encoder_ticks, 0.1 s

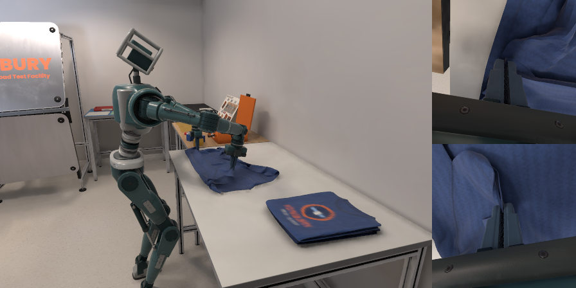R joints 80 50 -100 88 -87 81 -47, 452 -283 42, -21 2 -98, 97 -9 -21, 3. L joints 73 46 -95 109 -107 78 60, 410 180 33, 0 1 -100, -9 -100 -1, 3. Torso joints 424. Base. Camera -135 -1533 581, 35 89 -28, 93 -37 -1
2963,2613,906,3045,1058,2968,1508,3,2881,2566,966,3285,828,2938,2735,3,424,0,0,2048

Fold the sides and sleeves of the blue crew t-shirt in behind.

2948,2570,909,2957,1106,3011,1458,1,2875,2566,963,3278,824,2931,2729,5,424,0,0,2048
